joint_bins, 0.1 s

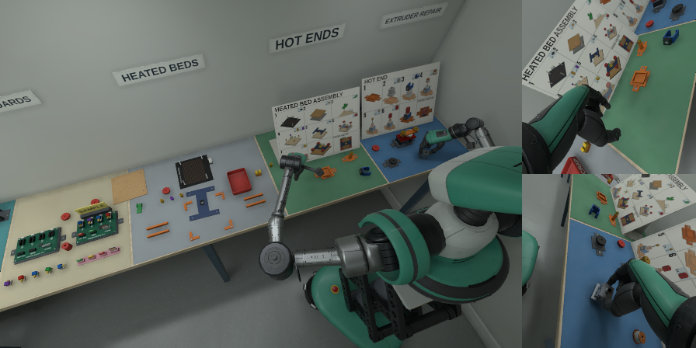R joints 8 47 13 99 80 -88 -57, 431 -378 39, 0 1 -100, 52 86 1, 12, tips 15 27 124, 15 64 125, 6 44 68, -10 40 60, -21 40 54. L joints 45 76 -39 115 85 -59 -7, 471 268 125, 0 1 -100, -77 64 0, 29, tips 15 -17 124, 15 -77 126, 6 -43 74, -10 -41 66, -22 -39 60. Torso joints 275. Base. Camera -86 590 1061, 54 -15 -83, -31 -95 -3

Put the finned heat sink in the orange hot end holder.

129 129 128 129 128 127 129 0 128 128 128 128 128 128 128 128 127 128 129 127 128 129 126 128 128 128 128 128 128 128 76 128 128 128 128 128 128 128 128 128 128 128 128 128 128 128 128 128 128 128
